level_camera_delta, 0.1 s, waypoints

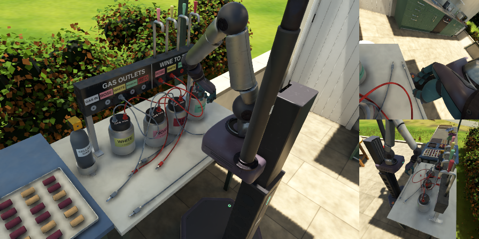R 166 685 1040, -8 99 6, 99 9 -10, 20, tips 15 29 124, 24 64 126, 6 64 126, -10 40 66, -22 39 59. Base. Camera 993, 3 62 78, 100 -5 0

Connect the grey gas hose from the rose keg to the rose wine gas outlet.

R554556538499533496499t500500500i501501499m500500499r500500500l501500500 B500500500
